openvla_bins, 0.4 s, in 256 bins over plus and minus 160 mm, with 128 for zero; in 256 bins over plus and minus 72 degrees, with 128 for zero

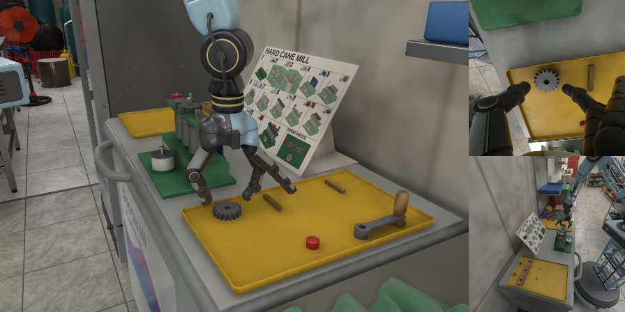R -13 75 772, -1 92 39, 97 -9 22, 61, tips 0 -44 176, 30 124 158, 0 40 178, -30 123 158. Base. Camera 1286, 0 -92 -39

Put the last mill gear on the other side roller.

128 145 135 128 127 127 108 128 128 128 128 128 128 128 129 128 128 128 128 128 128 128
